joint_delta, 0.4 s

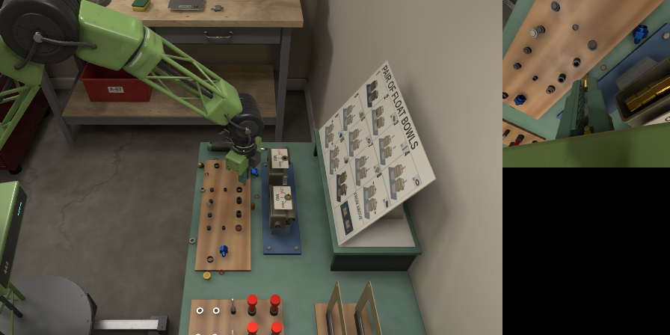R joints -1 37 98 0 45 43, 872 10 977, 0 0 -100, 67 74 0, 8. Torso joints 610. Base. Camera 740 -722 1866, 14 65 -75, 98 -20 1

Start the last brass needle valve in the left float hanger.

R496497470500532162492 B500500500
